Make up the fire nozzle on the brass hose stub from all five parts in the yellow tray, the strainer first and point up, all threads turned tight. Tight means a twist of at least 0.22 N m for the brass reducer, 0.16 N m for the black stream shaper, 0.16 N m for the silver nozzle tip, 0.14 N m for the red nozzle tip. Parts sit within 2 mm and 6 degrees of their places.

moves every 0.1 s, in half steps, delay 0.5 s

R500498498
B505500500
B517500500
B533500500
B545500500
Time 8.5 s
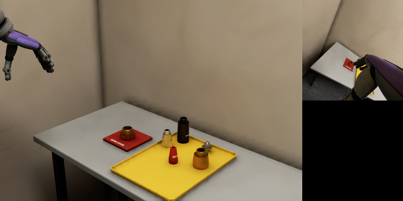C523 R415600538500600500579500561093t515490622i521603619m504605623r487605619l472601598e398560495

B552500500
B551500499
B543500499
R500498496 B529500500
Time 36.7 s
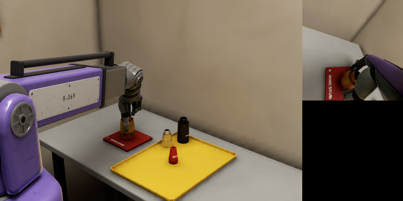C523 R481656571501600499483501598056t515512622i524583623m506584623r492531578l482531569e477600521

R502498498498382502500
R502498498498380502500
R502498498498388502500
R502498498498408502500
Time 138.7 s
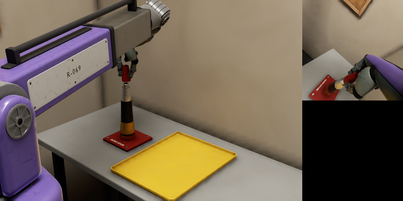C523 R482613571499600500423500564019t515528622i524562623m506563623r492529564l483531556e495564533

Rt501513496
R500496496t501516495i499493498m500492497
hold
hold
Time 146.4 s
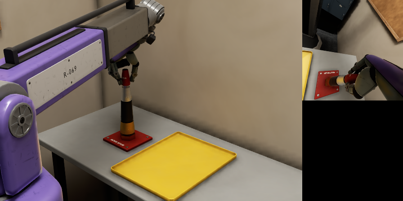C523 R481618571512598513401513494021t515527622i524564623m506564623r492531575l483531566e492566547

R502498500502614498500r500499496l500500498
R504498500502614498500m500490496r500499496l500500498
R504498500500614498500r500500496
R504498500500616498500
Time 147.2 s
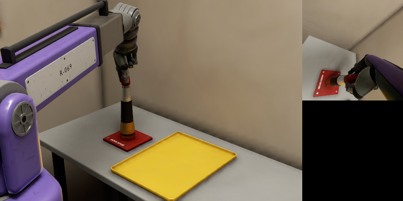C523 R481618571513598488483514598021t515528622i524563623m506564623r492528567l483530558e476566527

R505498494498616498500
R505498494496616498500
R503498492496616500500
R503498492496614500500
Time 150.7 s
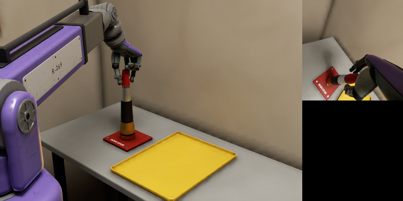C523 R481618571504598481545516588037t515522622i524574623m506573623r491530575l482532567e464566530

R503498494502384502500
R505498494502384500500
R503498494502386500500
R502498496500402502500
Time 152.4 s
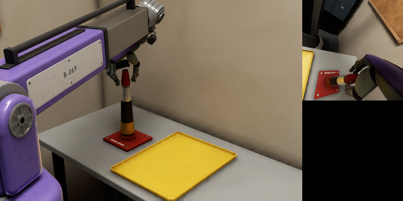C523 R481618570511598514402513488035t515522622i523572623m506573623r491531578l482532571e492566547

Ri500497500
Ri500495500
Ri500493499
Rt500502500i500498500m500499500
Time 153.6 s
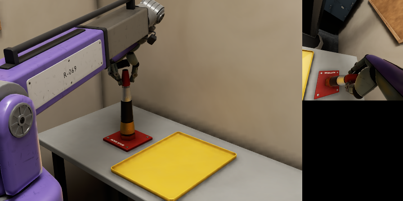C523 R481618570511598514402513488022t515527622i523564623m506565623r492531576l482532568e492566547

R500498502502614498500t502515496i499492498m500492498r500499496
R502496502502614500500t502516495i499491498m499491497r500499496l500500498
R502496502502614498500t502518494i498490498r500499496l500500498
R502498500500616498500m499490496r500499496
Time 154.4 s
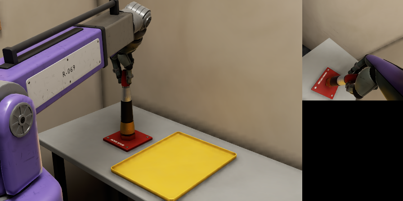C523 R481618571517598496438514578021t515528622i524563623m507565623r492529569l484530559e483566530

R504498496498614498500m500491497r500501498
R504498496498614498500
R507498495496616498500
R505498494496614498500
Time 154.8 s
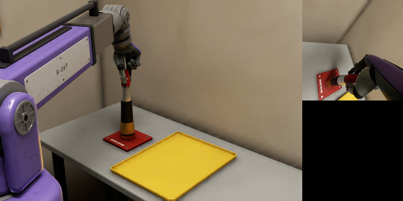C523 R481619571507598484523514596020t514528622i523562623m506564623r492528565l483531557e470566527

R503498492496616500500
R503498492496614500500
R503498492496614500500
R501498494498604500500
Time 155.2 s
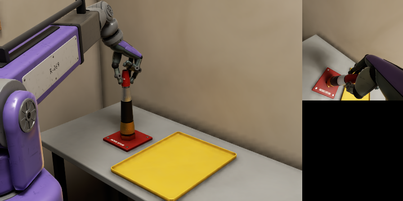C523 R482619572493598484585514551020t514528622i523562623m506564623r492529564l483531556e459566536

R501498494498588502500
R499496494498560502500
R498496496498528502500
R498496496500508500500t502516495i499492498m500494497
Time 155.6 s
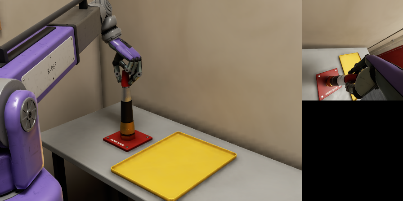C523 R482619571483598493595514474020t515528622i523562623m506563623r492529564l483531556e458566551

Rt502518494i499491498m500493497
R500498498m500492497
R500498498t502514496i499493498m500494498
Rt501505499i499498500m500498500
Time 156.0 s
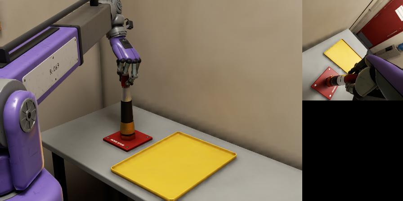C523 R482619571481598502568514428020t515528622i523562623m506563623r492529564l483531556e464566562

R500496498500492500500t500499500i499500500m500501500r500500501
R500498498500472500500i499500500r500500501
R500498500500446500500t500499500i500501500m500501499r500500499
R498498500502418500500t500499500r500500499
R498498502502398500500t499497500i500503500m500503500
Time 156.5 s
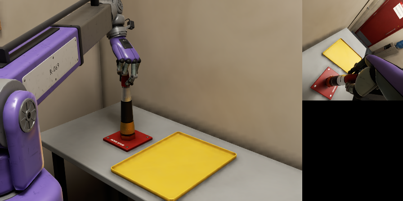C523 R482619571481598502567514427021t515528622i524563623m506564623r492529564l483531556e465566563

R496498502502388500500t499494499i500511500m500507500r500500503l500500503
R496496502502384500500t500495499i500510499r499501507l499500505
R496496500502384500500t500498500i500506499m500505500r499501506l499501510
R496498498502386498500t500501500l499501507
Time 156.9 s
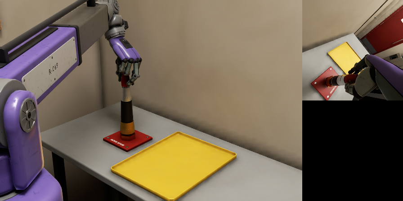C523 R482619571481598497583514447025t516525622i524565623m506565623r492529565l483531557e463566560

R496498498504384498500i500499500r500501503
R496498498504386500500r500501503l500501503
R496498496504386500500r500501503
R496498496502386500500r500501503l500501502
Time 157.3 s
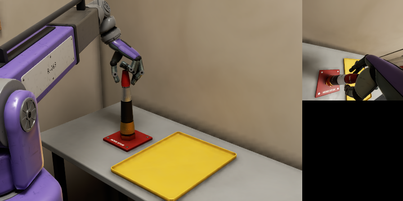C523 R482619571488598484597515520037t515520622i524574623m506572623r492529569l483531560e457566547

R496498496502386500500r500501503l500501502
R498498496502384502500
R501498494502384502500l501500503
R501498494502384502500
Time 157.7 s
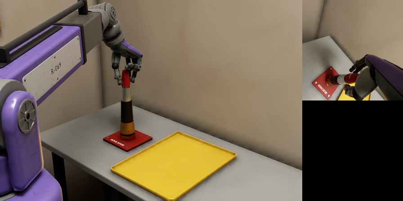C523 R481619571503598481553515584036t515522622i524574623m506573623r492531574l482532566e461566532

R501498494502386502500
R501498494502386504500l500500501
R503498494500386504500
R503498494500386502500
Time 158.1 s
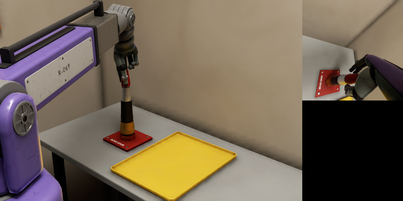C523 R481619571516598488477515596036t515522622i524573623m506573623r492532577l482533568e473566527

R503498494500402502500
R503498494500422502500
R502498496498456502500
R500496498498482500500
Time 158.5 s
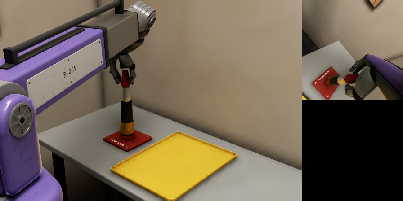C523 R481619571518598504415514551036t515522622i524573623m506573623r492532578l482532570e486566533

hold
R498498498500500500500
R500498498
Rt500503500i500498500m500497500
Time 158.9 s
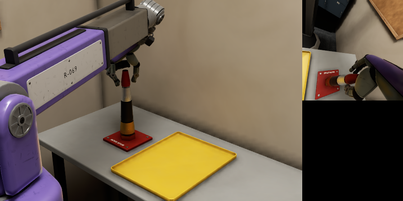C523 R481619570512598514401513491036t515522622i524573623m506573623r492532578l482532570e492566545

Rt500505500i500497500m500496500
Ri500497500m500496500
Rt500504500i500497500m500496500
Rt500504500i500497500m500496500
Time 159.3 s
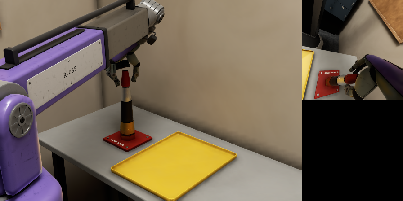C523 R481619570512598514402513488036t515522622i524573623m506573623r492532578l482532570e492566547

Ri500497500m500496500
Rt500499500i500497500m500496500
Ri500497500m500501500
Ri500497500m500501500
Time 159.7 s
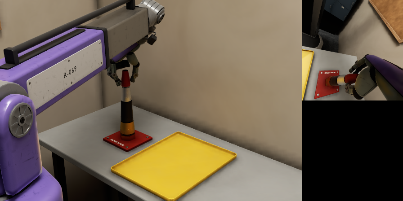C523 R481619570512598514402513488029t515526622i524571623m506569623r492532578l482532570e492566547

Ri500497500
Ri500496500
Ri500498500
Rt501506499m500497499r500499499
Rt501509498i499498499m500496499r500499496l501499496
R500498498500514500500i499497499
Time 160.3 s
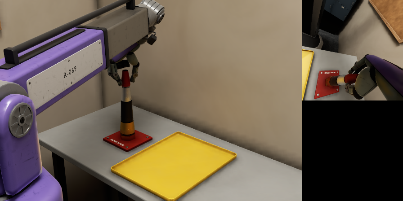C523 R481618570512598514402513488025t515526622i524565623m506567623r492532578l482532570e492566547

R498498498500540500500t501509498i499495499m500495499r500499496l502499496
R498498500500570500500t501511497i499494498m500494498r500499496l502500496
R498498500500594500500t501513497i499493499m500493498r500499496l502500496
R498498502500610500500t502515495i499493498r500499496l501499496
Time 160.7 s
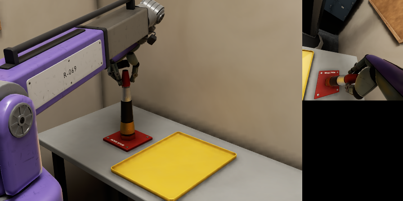C523 R481618570512598514402513488023t515527622i524564623m506566623r492532578l482532570e492566547

R500498502502614498500t502516495i499492498m499492497r500499496l500499496
R500498502502616498500t503518494i498491498m499491497r500499496l500499496
R502498502502614498500r500499496
R502498502500616498500r500499496l501500498
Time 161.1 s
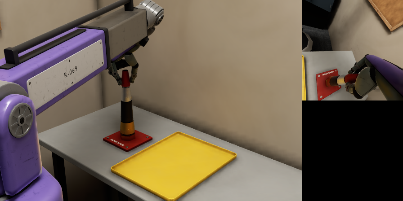C523 R481619571515598508403513521021t515528622i524564623m506565623r492530573l483531564e491566543

R504500502500616498500t502517494r500500496l500501498
R504500500500616498500
R504500498500614498500
R506498499500614498500r499500497
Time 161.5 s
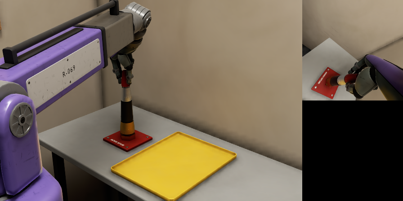C523 R481619571517598494447514583020t515529622i524564623m506564623r492529569l483530559e483566530

R506500499498614498500
R506500497498616498500
R506500497498616498500
R505500494498616498500
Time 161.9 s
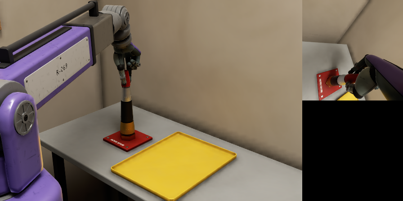C523 R481619571507598483523515596020t515529622i523564623m506564623r492529565l483531557e469566527

R505498494496614498500
R505498494496614500500
R503500492498614500500
R503500492498606500500
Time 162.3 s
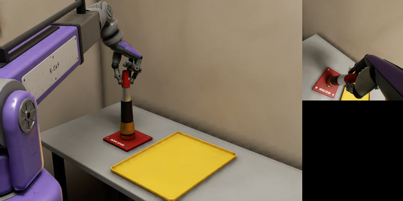C523 R482619571493598483585515551020t515529622i523564623m506564623r492529564l483531556e460566536

R503498492498588502500
R501498494498560502500t500518494
R500498496498528502500
hold
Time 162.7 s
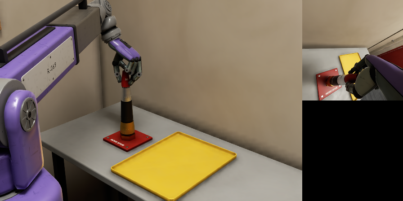C523 R482619571483598493595515474020t515529622i523564623m506564623r492529564l483531556e458566551

hold
Rt500514496i500494499m500494498r500500499
R500498496502492500500t500505499i500498500m500498500
R500498498502470500500t500499500i500501500m500501500r500500499l500500499
